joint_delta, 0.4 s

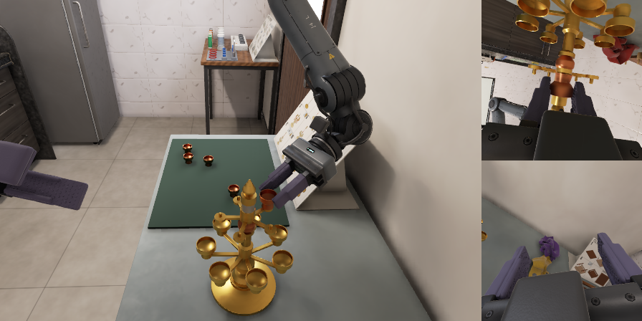R joints -38 12 3 134 -22 -11 -40, 398 -170 430, 89 42 -17, 38 -48 79, 94. L joints 65 23 -126 42 -16 74 -152, 482 153 231, -38 -80 -47, 90 -43 0, 31. Torso joints 725. Base. Camera 651 -263 597, -42 72 -55, 85 52 3

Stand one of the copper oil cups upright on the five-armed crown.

L500500500500500500500515 B500500500
